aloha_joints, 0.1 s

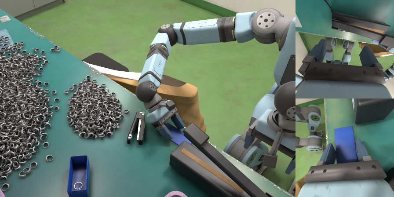R joints 48 64 -52 101 -60 68 -68, 558 -329 22, 0 79 -62, 100 0 0, 57. L joints 93 7 -65 74 86 -115 66, 633 -1 272, 0 0 -100, 0 -100 0, 94. Torso joints 79. Camera 1135 64 851, -53 -48 -69, -67 74 0
[1.624, 0.129, -1.132, 1.287, 1.494, -2.013, 1.153, 1.00, 0.831, 1.114, -0.906, 1.766, -1.051, 1.180, -1.190, 0.61, 0.079]

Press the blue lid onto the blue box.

[1.624, 0.129, -1.133, 1.286, 1.494, -2.013, 1.153, 1.00, 0.831, 1.112, -0.906, 1.764, -1.051, 1.180, -1.191, 0.54, 0.079]
